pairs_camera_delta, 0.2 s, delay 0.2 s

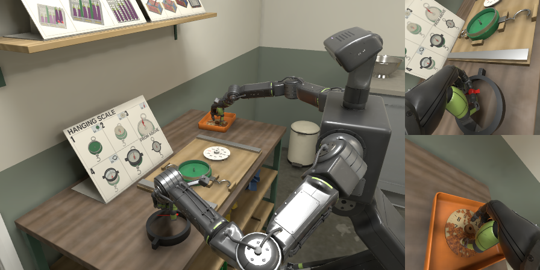R 81 -81 1672, -1 87 50, -63 -39 67, 28, tips 15 16 124, 15 74 126, 6 43 73, -10 39 63, -21 39 57. L -98 260 962, 2 91 41, 28 39 -88, 3, tips 17 -34 106, 19 -59 108, 6 -44 67, -10 -42 59, -21 -41 53. Base. Camera 1521, -2 -89 -45

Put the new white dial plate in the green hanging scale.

R: position x=+9 y=-40 z=-46 rotation rx=-0.2 ry=-2.1 rz=-1.2 grip=-1 thumb thumb_x=+0 thumb_y=+1 thumb_z=+0 index index_x=-1 index_y=+1 index_z=+0 middle middle_x=+0 middle_y=+0 middle_z=+0 ring ring_x=+0 ring_y=+1 ring_z=+2 little little_x=+0 little_y=+0 little_z=+2 | L: position x=+0 y=+0 z=+0 rotation rx=+0.1 ry=+0.0 rz=+0.0 grip=-3 thumb thumb_x=+0 thumb_y=-1 thumb_z=-1 index index_x=+0 index_y=+4 index_z=-2 middle middle_x=+0 middle_y=+0 middle_z=+1 ring ring_x=+0 ring_y=+0 ring_z=+0 little little_x=+0 little_y=+0 little_z=+0 | base forward=+0 left=+0 turn_left=+0.0
